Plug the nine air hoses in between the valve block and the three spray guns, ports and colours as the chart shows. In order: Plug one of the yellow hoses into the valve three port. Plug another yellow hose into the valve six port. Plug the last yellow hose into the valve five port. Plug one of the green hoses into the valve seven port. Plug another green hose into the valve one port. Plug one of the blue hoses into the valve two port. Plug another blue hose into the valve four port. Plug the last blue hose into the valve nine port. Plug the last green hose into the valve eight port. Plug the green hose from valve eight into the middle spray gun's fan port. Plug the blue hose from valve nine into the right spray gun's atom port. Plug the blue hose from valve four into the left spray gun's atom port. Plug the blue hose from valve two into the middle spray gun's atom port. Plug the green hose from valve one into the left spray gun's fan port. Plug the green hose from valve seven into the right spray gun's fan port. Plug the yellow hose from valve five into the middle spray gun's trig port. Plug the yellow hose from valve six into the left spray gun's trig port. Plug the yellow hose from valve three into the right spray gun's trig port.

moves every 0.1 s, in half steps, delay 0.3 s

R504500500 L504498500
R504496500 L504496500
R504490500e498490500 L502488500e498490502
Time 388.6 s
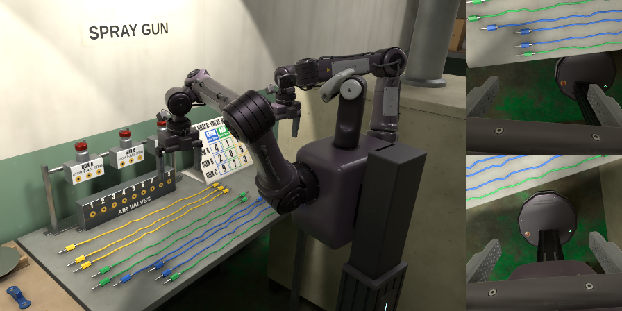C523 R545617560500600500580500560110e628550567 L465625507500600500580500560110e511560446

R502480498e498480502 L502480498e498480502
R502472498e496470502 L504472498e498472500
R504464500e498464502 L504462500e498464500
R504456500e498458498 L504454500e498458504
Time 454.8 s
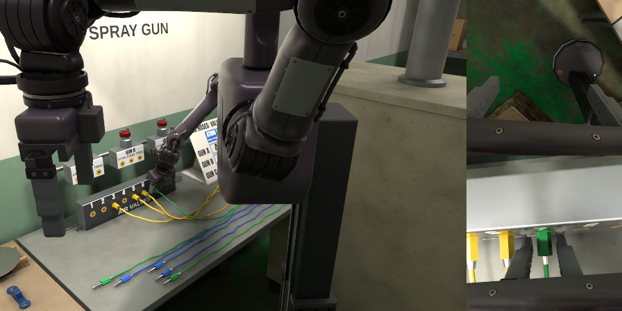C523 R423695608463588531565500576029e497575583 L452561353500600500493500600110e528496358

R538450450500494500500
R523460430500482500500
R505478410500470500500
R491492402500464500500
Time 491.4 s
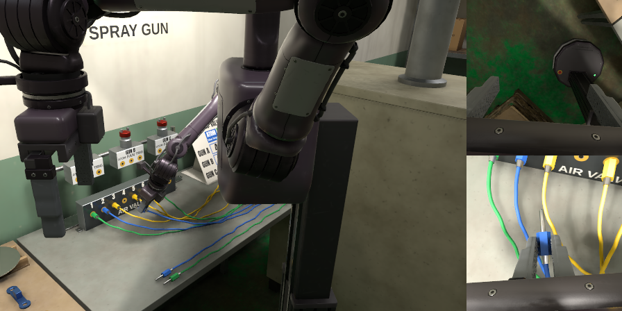C523 R422687557454587521542500591017e502578582 L452561352500600500493500600110e528496358

R468520548502522500500e488544482
R466530540502512500500
R472528526
R482522516
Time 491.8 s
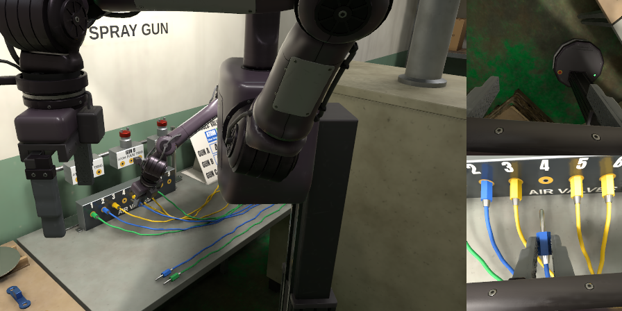C523 R415688569461587531563500578017e502585580 L452561352500600500493500600110e528496358

R492510508
hold
hold
hold
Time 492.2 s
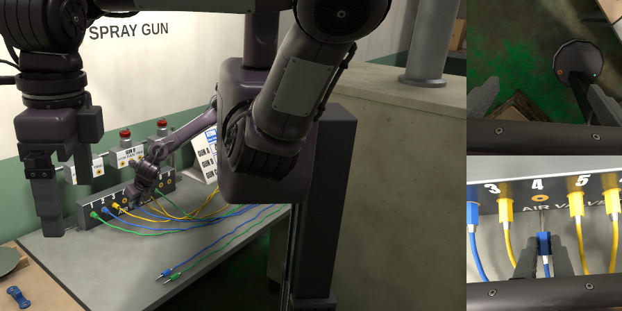C523 R409694575462586533565500576017e499593577 L452561352500600500493500600110e528496358

hold
hold
R498498502498502500500
R494498504
R492498506
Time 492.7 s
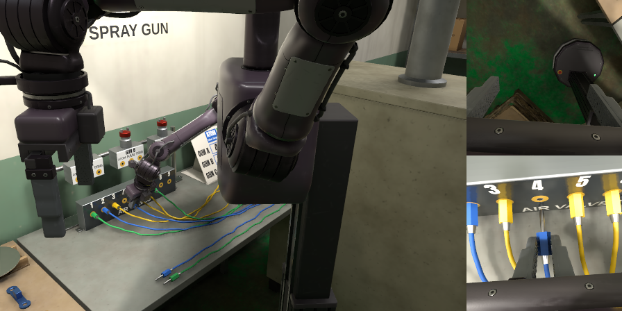C523 R409694575462586533565500576017e499593576 L452561352500600500493500600110e528496358

R492498506
R490498508
R490498508
R490498508
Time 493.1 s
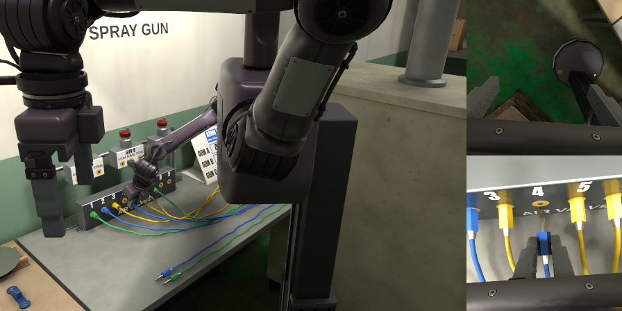C523 R408694576462587532566500575017e498594576 L452561352500600500493500600110e528496358

R490498510
R488498512
R486498514
R480498518
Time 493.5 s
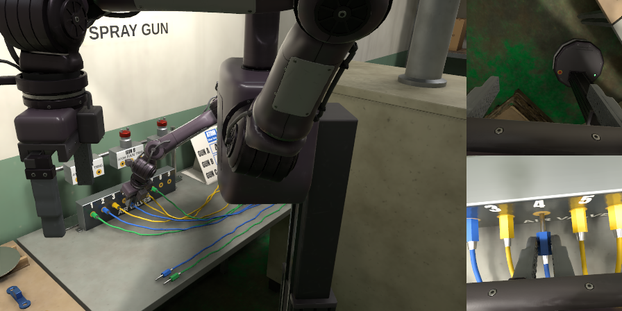C523 R405694578462587532566500575017e497595575 L452561352500600500493500600110e528496358

R476498520
R476498522
R470500526
R472500526
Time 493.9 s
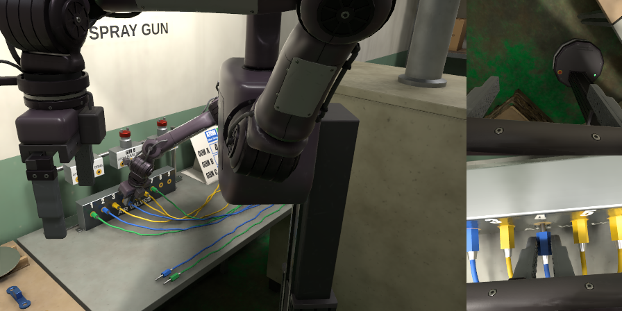C523 R403694580463587532565500576017e495596574 L453561352500600500493500600110e528496358

R480498518
R480498520
R482498518
R486498514
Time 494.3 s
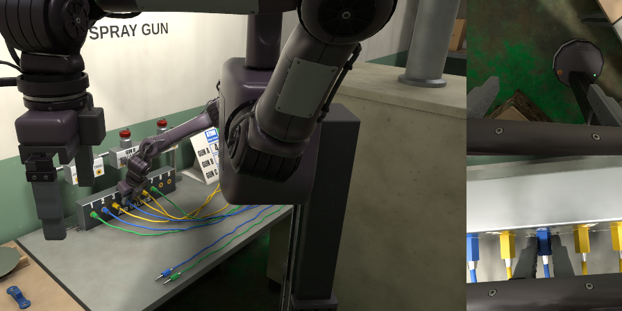C523 R401694582464588532565500576017e494598573 L453561351500600500493500600110e528496358

R494498508
R500498502
R506498496
R508498496
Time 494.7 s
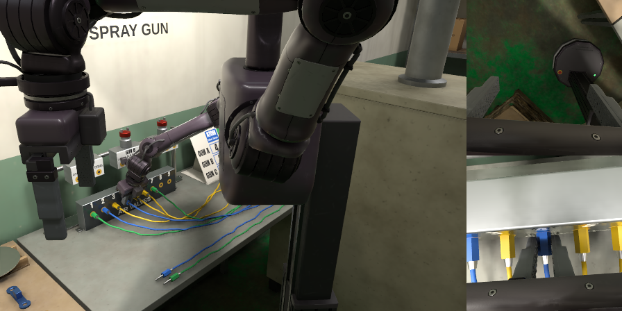C523 R401694582464588532565500576017e493598573 L453561352500600500493500600110e528496358

hold
hold
hold
R504496498
